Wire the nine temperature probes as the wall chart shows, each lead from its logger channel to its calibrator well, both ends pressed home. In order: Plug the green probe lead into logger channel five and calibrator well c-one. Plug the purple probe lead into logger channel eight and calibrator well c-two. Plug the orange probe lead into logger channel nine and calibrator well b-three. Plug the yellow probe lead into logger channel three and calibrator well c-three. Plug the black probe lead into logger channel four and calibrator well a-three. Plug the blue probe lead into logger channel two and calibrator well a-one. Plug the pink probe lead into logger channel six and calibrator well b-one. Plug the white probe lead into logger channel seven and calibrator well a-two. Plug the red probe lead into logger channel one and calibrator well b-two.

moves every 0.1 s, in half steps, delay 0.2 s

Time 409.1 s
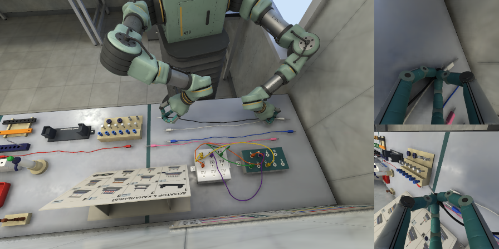C563 R476664343437577491577560478003t500493642i511503643m489503643e455578345 L612690359570571508570429509004t500507641i511497642m489498643e616614395

Rt500499500
Rm528496481
Ri472496480
hold
Ri471496480 L500496502
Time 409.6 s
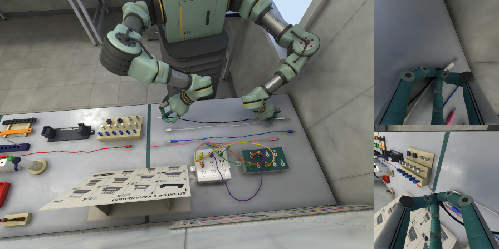C563 R476664343437577491577560478004t500493641i511503643m489503643e455578345 L612690359570571508570429509004t500507641i511497643m489498643e616614395

L498490502
L496476501
Ri472496481 L491464503t500489494m524509484
Rt500499501 L488452500
L486450502i477510485
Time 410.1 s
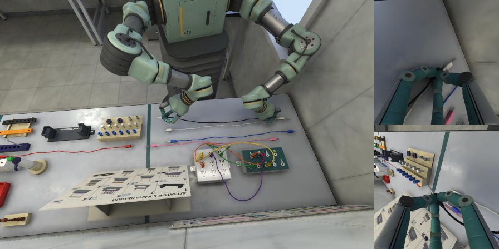C563 R476664343437577491577560478004t500493641i511503643m489503643e455578345 L611688359570571508570429509003t500506641i511497643m489498643e616613395

Ri471496480 L490462500t500489494
Lm525510483
L498494502t500489493
Ri472496481
hold
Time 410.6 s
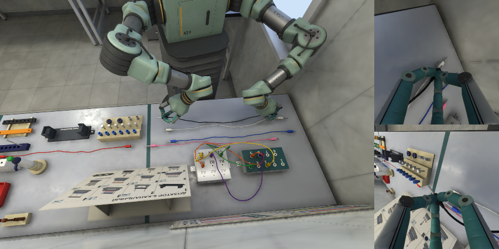C563 R476664343437577491577560478004t500492642i511503643m489503643e455578345 L610681359570571508570429509002t500505641i511497643m489498644e615606394

L500496502
R500496502i471496480 L498494502
R502482498498502500500 L494482497500498500500
R505466493496504497500m528497481 L490470488499498504500
R514448480489512494500i472496481 L482452473494494511500e498482498
R520438469482522489500 L479440460488490520500
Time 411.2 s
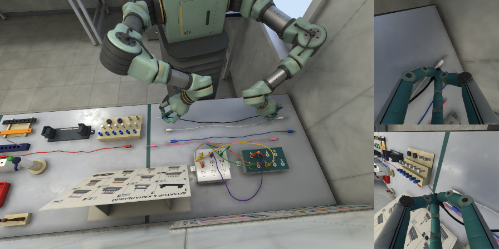C563 R476664343437577491577560478004t500492642i511503643m489503643e456578345 L609680359570571509570429509002t500504641i511497643m489498644e615605394

R530430456472534483500 L473430445482484533500
R535430449465542478500i471496480 L470424430476480543500
R541430440460550475500 L466422417471476552500
R545432437456554472500i471496481 L463420408468472555500
R548434431456554472500m528497482e514470515 L462422404465472559500
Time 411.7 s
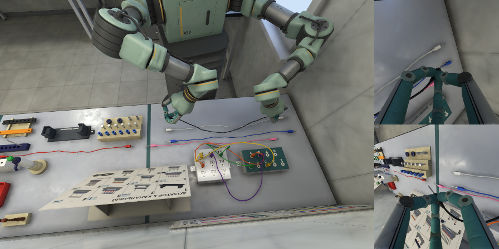C563 R482649334444582489575545451004t500492642i511503643m489503643e455567349 L603667346552585506582448524002t500504641i511497643m489498644e616599395

R549438427454554472500e520478512 L460426402465472559500
R551446426454554472500 L459434397465472559500
R552450424454554472500m528497481e532496503 L457442395467472559500
R554458422454554474500e537514496 L454456391467472559500
R557464418454554472500 L454476391465472559500
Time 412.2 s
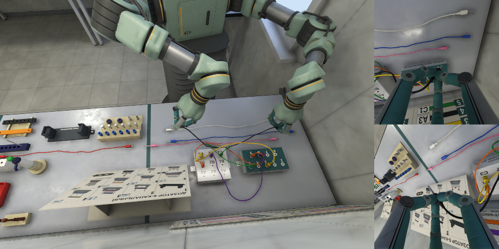C563 R494636318456588481550507414004t500492642i511503643m489503643e458559353 L593651323509599489586497551002t500504641i511497643m489498644e616597395

R557476416454554472500 L455510395465472559500
R559488417454554472500e559540490 L459546406466472557500
R559506419454554474500e565554487 L470580430471476550500
R556526422454554472500 L478600454475480540500
R548550431454554472500e567574485 L488600476483486526500
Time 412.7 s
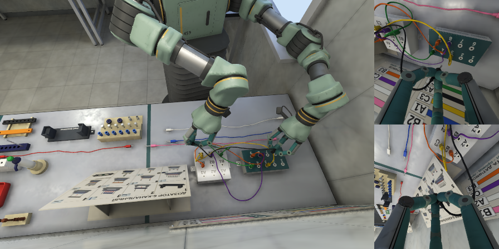C563 R507631298464587468508468406004t500492642i511503643m489503643e468561353 L583651299471588463563547562002t500504641i511497643m489498644e610606390

R542570442454552472500e559584486 L492588490
R532590457458548474500e551592486 L494562499
R522598469463540479500e543598487 L494544501
R511598482476526486500e530592489 L493524503
R506588491487514494500 L495508503
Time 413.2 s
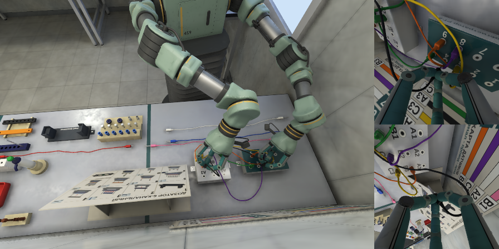C563 R518644283465581453463442427004t500492642i511503643m489503643e480576350 L581670293461579453550561562002t500504641i511497643m489498644e608622392

R503566496
R500548502498500500500
R497524504
hold
hold
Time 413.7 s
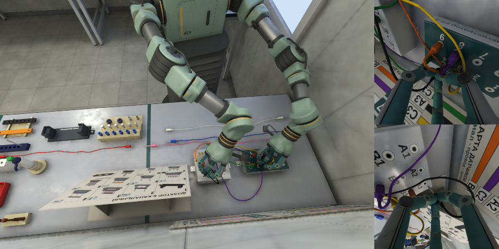C563 R520661281464579450454438436004t500492642i511503643m489503643e485591349 L581672293461579453550561561002t500504641i511497643m489498644e608624392

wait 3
R495496503
hold
L495496505
hold
hold
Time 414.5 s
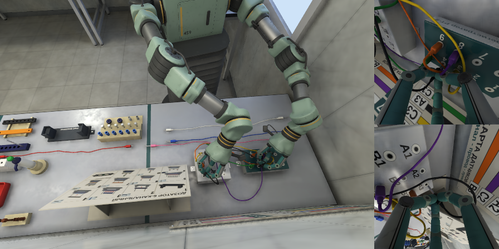C563 R519662281464579450454439436004t500492642i511503643m489503643e485591348 L580673293461579453550561561002t500504641i511497643m489498644e608624392

hold
L493496507
R495498503m528497482 L488496510
L486494510
L488492508
L493496505
